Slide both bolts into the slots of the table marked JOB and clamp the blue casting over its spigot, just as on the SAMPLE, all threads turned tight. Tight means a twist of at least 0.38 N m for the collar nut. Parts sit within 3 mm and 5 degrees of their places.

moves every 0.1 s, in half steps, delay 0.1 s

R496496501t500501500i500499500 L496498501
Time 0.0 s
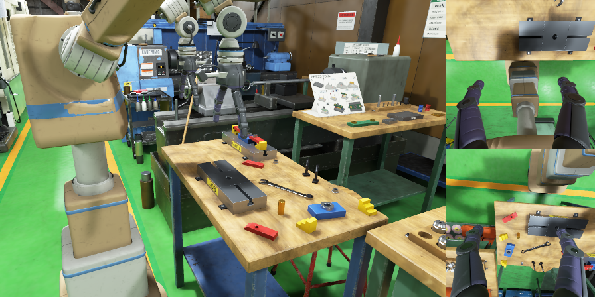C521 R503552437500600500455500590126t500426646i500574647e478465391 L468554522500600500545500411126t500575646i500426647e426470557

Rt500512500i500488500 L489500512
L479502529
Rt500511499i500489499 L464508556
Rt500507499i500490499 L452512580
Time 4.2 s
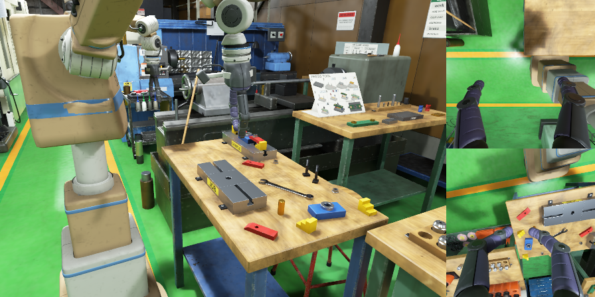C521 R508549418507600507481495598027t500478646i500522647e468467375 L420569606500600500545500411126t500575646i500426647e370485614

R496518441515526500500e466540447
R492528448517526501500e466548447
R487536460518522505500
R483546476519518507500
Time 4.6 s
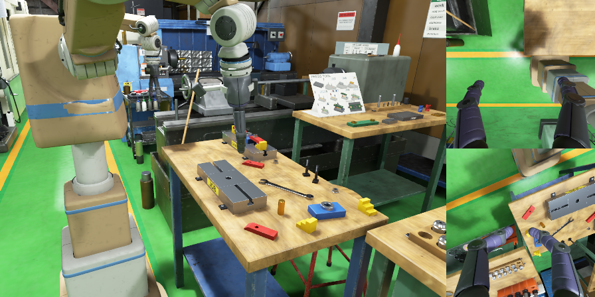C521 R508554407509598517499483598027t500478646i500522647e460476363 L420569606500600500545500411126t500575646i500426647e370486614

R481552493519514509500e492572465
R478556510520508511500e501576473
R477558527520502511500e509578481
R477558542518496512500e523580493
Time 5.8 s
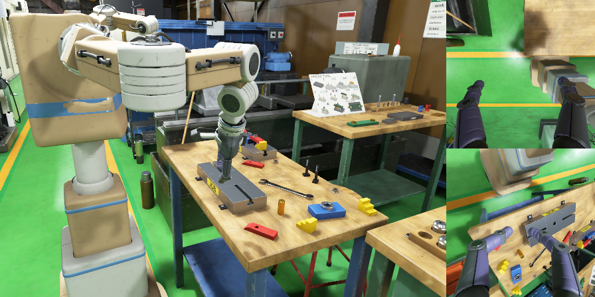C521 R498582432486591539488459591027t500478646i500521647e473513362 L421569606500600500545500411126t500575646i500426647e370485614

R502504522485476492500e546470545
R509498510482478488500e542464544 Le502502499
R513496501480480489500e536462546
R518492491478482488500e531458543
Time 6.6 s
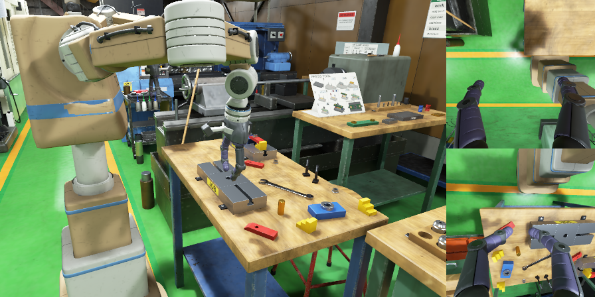C521 R505582432492599512459486590027t500478646i500521647e487500377 L420569606500600500545500411126t500575646i500426647e370486614

R519484478485494490500e508470521
R515486481488496493500e505474517
R510488485492498494500e502480514
R505490490495500495500
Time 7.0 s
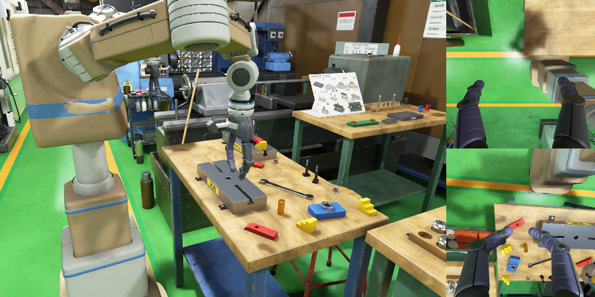C521 R509579428498600502455498590027t500478646i500521647e488494381 L421569606500600500545500411126t500575646i500426647e370485614

hold
hold
hold
B501499504
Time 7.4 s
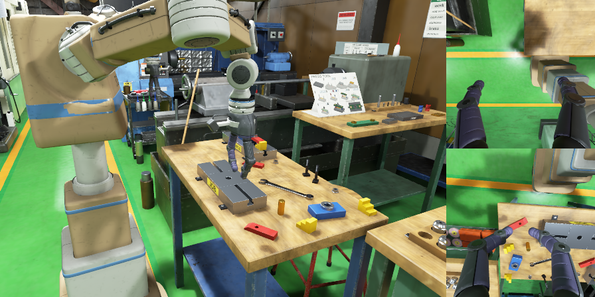C521 R509578427500600500456500590027t500478646i500521647e488492381 L421569606500600500545500411126t500575646i500426647e370485614

L498498499 B504496514
R499498498 B507492527
B511489541
B514486554
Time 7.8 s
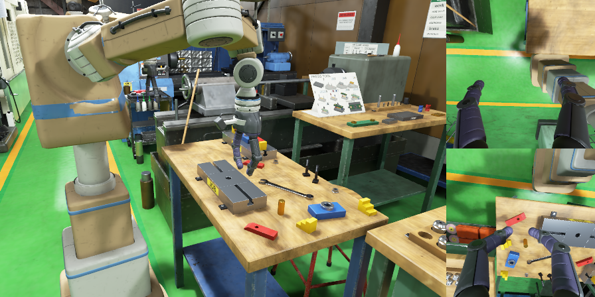C521 R515578432500600500451500587027t500478646i500521647e494492384 L416569606500600500549500413126t500575646i500426647e367485612

B518483565
B519482571
B521481576
B521480578
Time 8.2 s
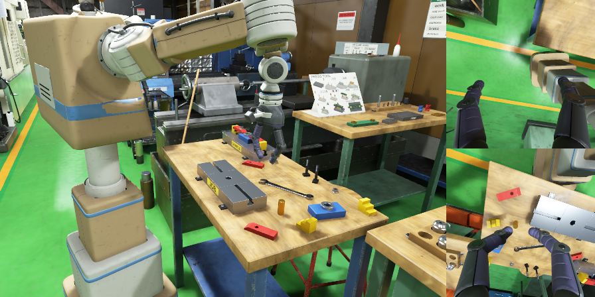C521 R532579453500600500436500576027t500478646i500521647e518492401 L402569606500600500565500424126t500575646i500426647e353485603

B521479579
B520481575
B519482568
B516484560
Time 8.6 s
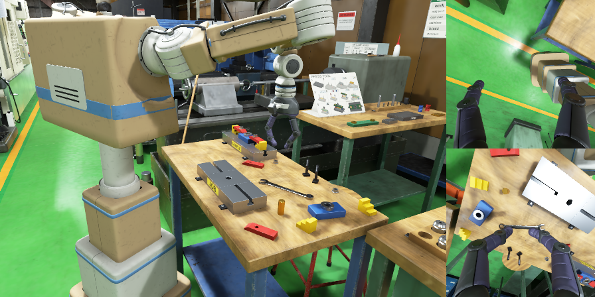C521 R545579481500600500421500561027t500478646i500521647e543492427 L386569602500600500580500440126t500575646i500426647e338486589

B513487549
B510491536
B506495521
hold
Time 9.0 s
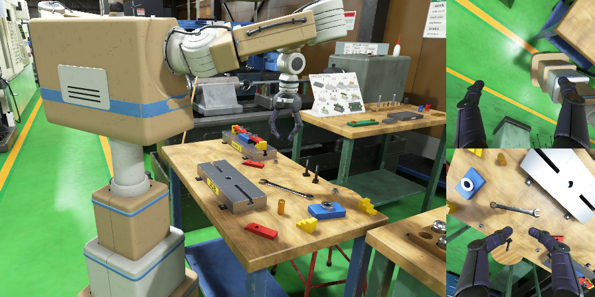C521 R551579499500600500413500550027t500478646i500521647e557492447 L378569598500600500587500450126t500575646i500426647e331486577

hold
hold
hold
R500498500
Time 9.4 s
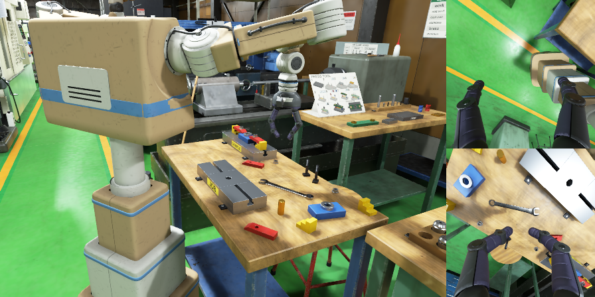C521 R550578499500600500413500549027t500478646i500521647e558492449 L377569598500600500587500451126t500575646i500426647e330486576

hold
hold
hold
R513510509500494500500
R530524525500486500500
